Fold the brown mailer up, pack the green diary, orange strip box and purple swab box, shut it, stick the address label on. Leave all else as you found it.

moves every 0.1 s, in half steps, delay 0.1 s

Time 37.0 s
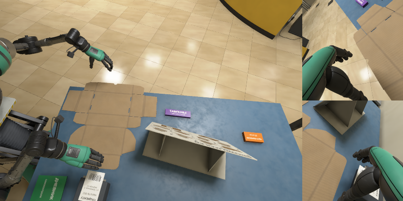C559 R439682285500600500599500487096t515488623i521606624m504606625r487607622l472604602e356685256 L432684415500600500401500513096t515512623i521394624m504394625r487393622l472396602e332666438

hold
B499501499
B495505497
B489511494
B484517491
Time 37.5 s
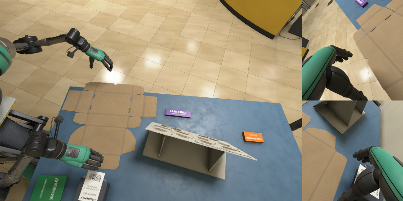C559 R438682285500600500599500486096t515488623i521606624m504606625r487607622l472604602e355685256 L432684415500600501401500513096t515512623i521394624m504394625r487393622l472396602e331666438

B479522489
B475526486
B472530484
B470533482
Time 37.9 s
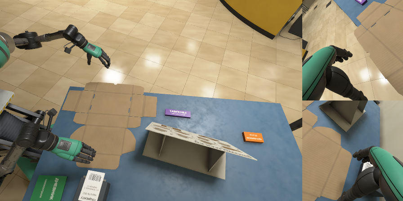C559 R427682293500600500598500482096t515488623i521606624m504606625r487607622l472604602e342685268 L426684423500600500402500517096t515512623i521394624m504394625r487393622l472396602e327666451

L499500502 B467535481
B465536480
B465537480
B466537480
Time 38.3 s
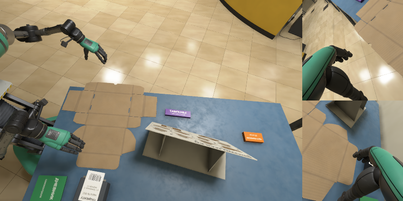C559 R412682304500600500597500476096t515488623i521606624m504606625r487607622l472604602e326685284 L419684433500600500403500523096t515512623i521394624m504394625r487393622l472396602e322666467

B467535481
B469532483
B472529484
B476526486
